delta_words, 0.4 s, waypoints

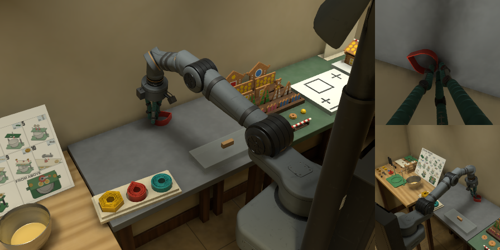R -161 911 1247, -12 98 17, 8 18 -98, 17. Base. Camera 944, -1 61 80, 100 2 0

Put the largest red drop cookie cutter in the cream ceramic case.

R down 9 tipaway 0 close 17 B500500500
